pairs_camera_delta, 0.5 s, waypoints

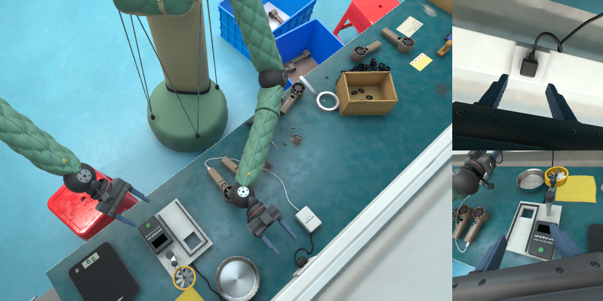R -277 195 1022, 70 56 45, -42 83 -37, 75. L 189 300 1028, 64 70 -32, 77 -59 25, 66. Camera 1221, -1 -41 -91

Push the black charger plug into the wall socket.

R: position x=+0 y=+1 z=+1 rotation rx=+0.1 ry=-0.4 rz=-0.6 | L: position x=-38 y=-59 z=-22 rotation rx=-0.4 ry=+0.0 rz=-0.9
